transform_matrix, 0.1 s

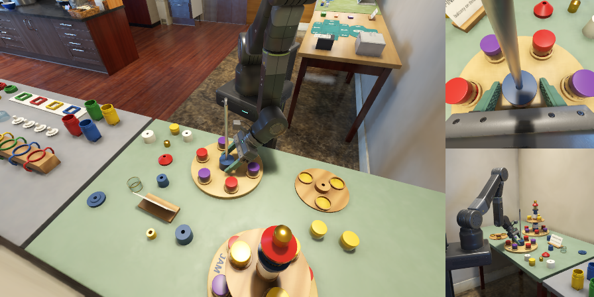R 424 166 41, 52 -44 -73, -64 -77 0, 69. Base. Camera 799 498 626, -51 -48 -72, -66 75 -3
matrix: 0.564 -0.641 0.521 0.424 -0.469 -0.768 -0.436 0.166 0.680 0.002 -0.734 0.041; gripper: 0.069
base: 0.000 0.000 0.000

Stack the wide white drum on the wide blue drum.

matrix: 0.564 -0.641 0.521 0.422 -0.469 -0.768 -0.436 0.169 0.680 0.001 -0.733 0.045
